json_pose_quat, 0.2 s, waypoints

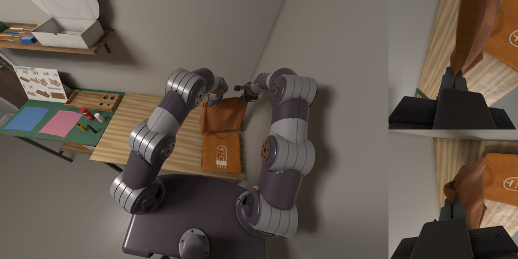R 657 -190 1207, 42 13 -90, -86 -25 -44, 8. L 599 2 1206, 43 13 -90, -86 -25 -45, 8. Base. Camera 14 9 1825, 53 8 -85, 15 -99 0
{"right": {"position": [0.657, -0.190, 1.207], "rotation": [0.186, -0.779, 0.584, -0.133], "gripper": 0.008}, "left": {"position": [0.599, 0.002, 1.206], "rotation": [0.184, -0.778, 0.586, -0.136], "gripper": 0.008}, "base": [0.000, 0.000, 0.000]}

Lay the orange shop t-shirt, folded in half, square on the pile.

{"right": {"position": [0.668, -0.201, 1.207], "rotation": [0.198, -0.751, 0.610, -0.158], "gripper": 0.006}, "left": {"position": [0.625, -0.005, 1.207], "rotation": [0.196, -0.749, 0.611, -0.161], "gripper": 0.005}}
